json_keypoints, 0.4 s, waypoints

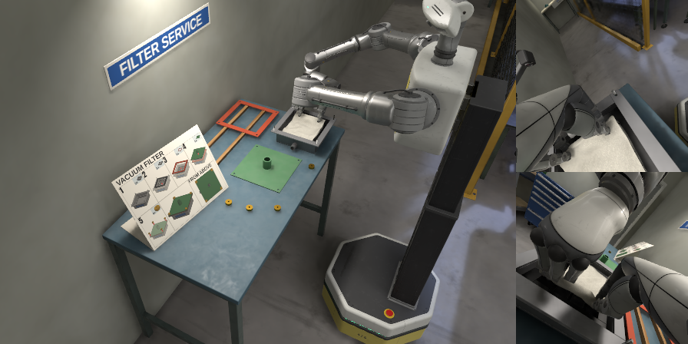R 613 -233 87, -1 26 -97, 0 97 26, 0, tips 17 40 135, 18 55 136, 7 48 68, -11 47 60. L 512 -233 87, 0 26 -97, 0 97 26, 0, tips 18 -46 135, 17 -62 137, 7 -49 68, -11 -46 60. Base. Camera 10 1354 1250, 34 -65 -68, -88 -47 0
{"right": {"points": [614.0, -264.1, 203.3, 613.3, -242.8, 84.8, 613.4, -223.5, 89.9], "thumb": [16.7, 40.0, 134.9], "index": [18.1, 55.5, 135.6], "middle": [7.1, 48.3, 67.9], "ring": [-10.9, 46.6, 60.1]}, "left": {"points": [511.7, -264.7, 203.3, 511.9, -223.8, 90.1, 511.9, -243.1, 84.9], "thumb": [17.7, -46.3, 135.5], "index": [17.0, -61.8, 136.8], "middle": [7.3, -48.9, 67.7], "ring": [-11.0, -46.2, 60.1]}, "base": [0.0, 0.0, 0.000]}

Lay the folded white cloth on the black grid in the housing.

{"right": {"points": [614.1, -264.2, 203.3, 613.4, -247.4, 83.5, 613.5, -218.9, 91.2], "thumb": [15.8, 32.1, 134.4], "index": [15.8, 71.6, 136.4], "middle": [7.1, 47.2, 76.4], "ring": [-10.8, 43.6, 70.7]}, "left": {"points": [511.7, -264.5, 203.4, 512.0, -219.0, 91.3, 511.9, -247.5, 83.7], "thumb": [15.6, -31.5, 134.1], "index": [17.1, -69.6, 135.6], "middle": [6.3, -48.1, 77.6], "ring": [-11.0, -45.2, 69.7]}}
